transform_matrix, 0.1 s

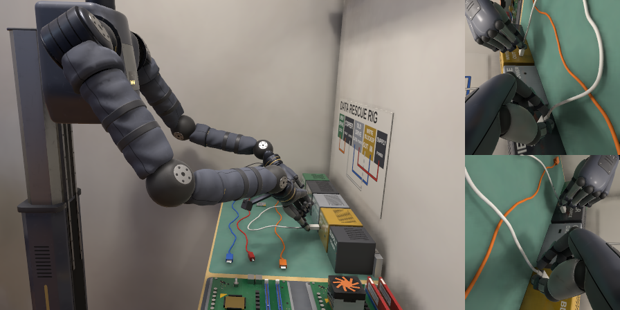R 606 -9 40, 59 -8 -80, 14 99 0, 2, tips 15 34 124, 16 60 125, 6 44 74, -10 40 66, -21 39 59. L 625 189 39, 64 -1 -77, 1 100 0, 1, tips 15 -35 124, 16 -59 126, 7 -43 74, -10 -40 66, -21 -40 59. Base. Camera 341 -974 466, 5 97 -22, 100 -4 2
right matrix: -0.795 0.139 0.590 0.606 0.112 0.990 -0.082 -0.009 -0.596 0.001 -0.803 0.040; gripper: 0.002; thumb: 0.015 0.034 0.124; index: 0.016 0.060 0.125; middle: 0.006 0.044 0.074; ring: -0.010 0.040 0.066; little: -0.021 0.039 0.059
left matrix: -0.772 0.011 0.635 0.625 0.009 1.000 -0.006 0.189 -0.635 0.001 -0.772 0.039; gripper: 0.001; thumb: 0.015 -0.035 0.124; index: 0.016 -0.059 0.126; middle: 0.007 -0.043 0.074; ring: -0.010 -0.040 0.066; little: -0.021 -0.040 0.059
base: 0.000 0.000 0.000

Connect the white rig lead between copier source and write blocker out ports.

right matrix: -0.796 0.135 0.590 0.607 0.109 0.991 -0.080 -0.010 -0.596 0.000 -0.803 0.039; gripper: 0.000; thumb: 0.015 0.041 0.123; index: 0.017 0.053 0.124
left matrix: -0.800 0.085 0.594 0.628 0.068 0.996 -0.051 0.191 -0.596 0.000 -0.803 0.041; gripper: 0.000; thumb: 0.017 -0.057 0.116; index: 0.019 -0.038 0.117; middle: 0.007 -0.043 0.071; ring: -0.010 -0.040 0.063; little: -0.021 -0.040 0.057
base: 0.000 0.000 -0.001
